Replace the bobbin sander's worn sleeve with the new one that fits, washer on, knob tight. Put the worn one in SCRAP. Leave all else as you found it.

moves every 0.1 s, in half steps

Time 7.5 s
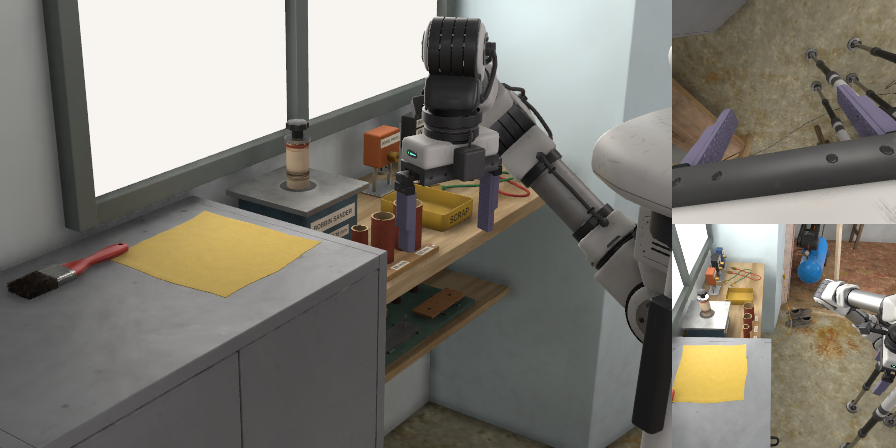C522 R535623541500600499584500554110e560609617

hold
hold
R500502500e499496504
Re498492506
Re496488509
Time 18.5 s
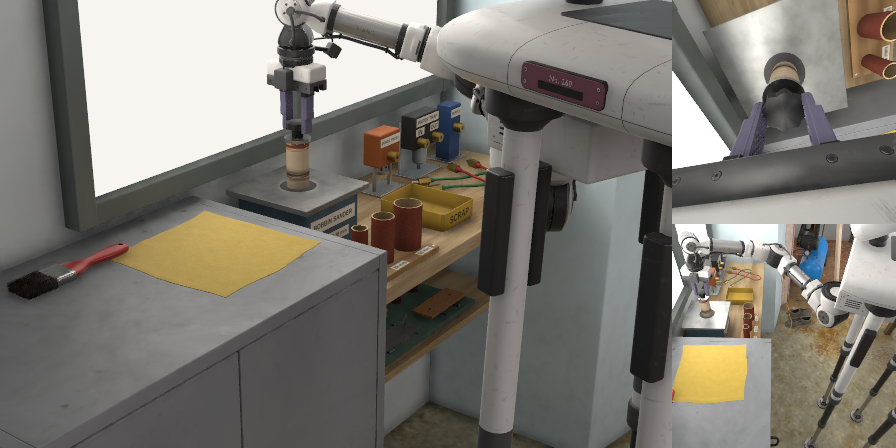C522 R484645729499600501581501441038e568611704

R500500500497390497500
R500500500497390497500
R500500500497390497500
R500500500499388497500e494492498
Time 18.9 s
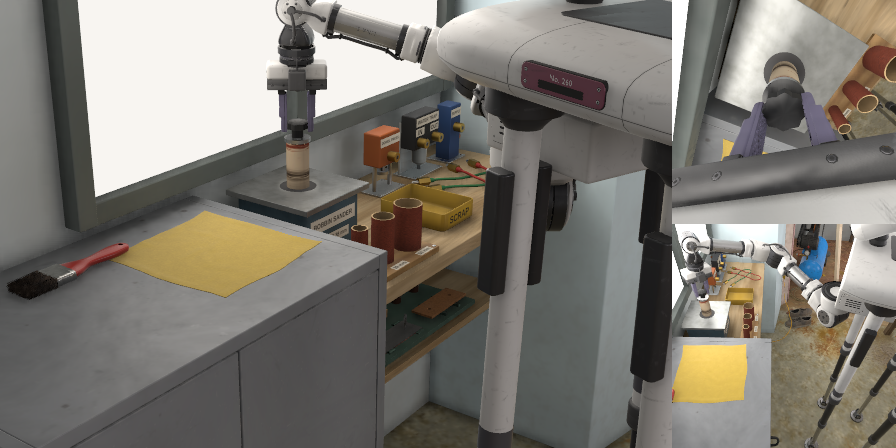C522 R484645729499600500599501514038e568612705

R500500500500388496500
R500500500500390496500
R499500502500390496500
R499500502500396496512
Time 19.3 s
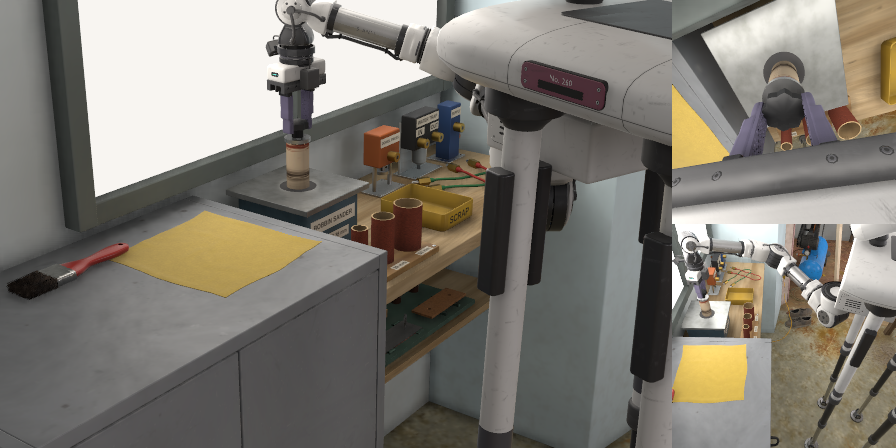C522 R484645729499600499562501579038e568612705

R499500502501432498500
R500500500501472498500
R500500500501494498500
hold
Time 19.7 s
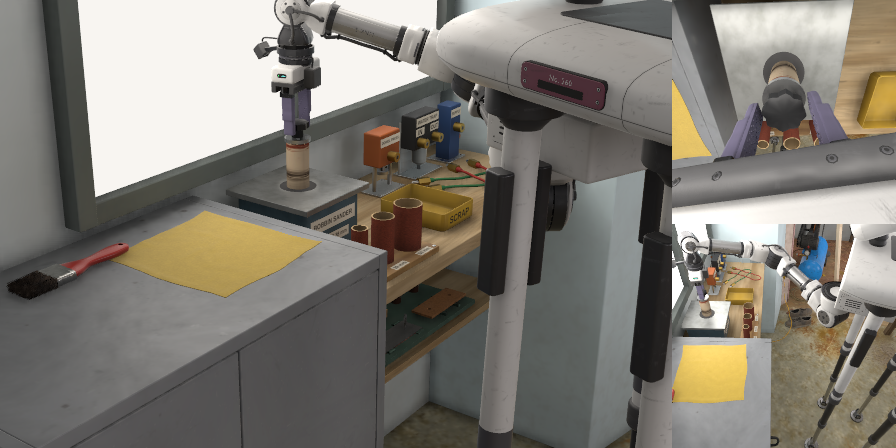C522 R484645729500600500543500590050e567613705

hold
R500500500500546500500
R500500500500592500500
R500500500502618501500
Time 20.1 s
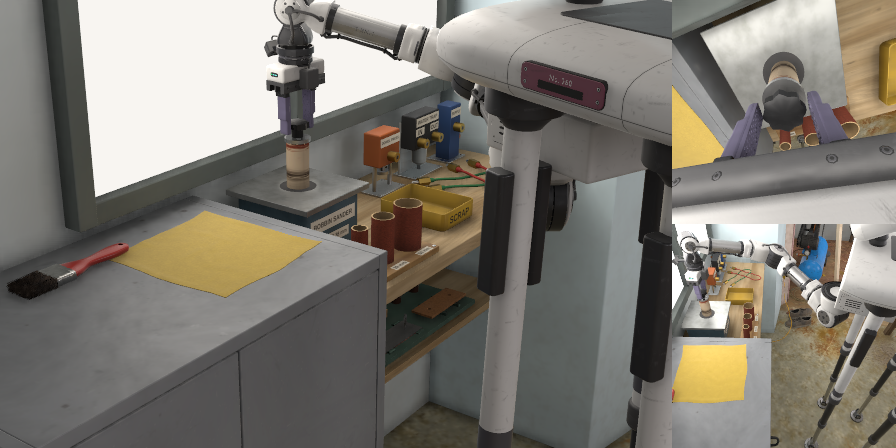C522 R484645729500600500575500566050e567612705

R500500500502620501500
R500500500502620501500
R500500500500618500500e503478493
R500500500500618500500
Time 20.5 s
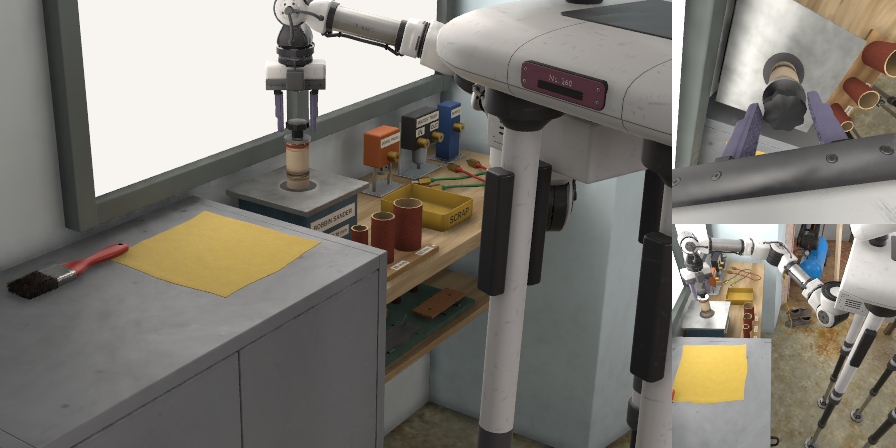C522 R484645729500600500599500489050e568609703

R500500500500618500500
R500500500502620501500
R500500500502620501500
R500500500502618501500
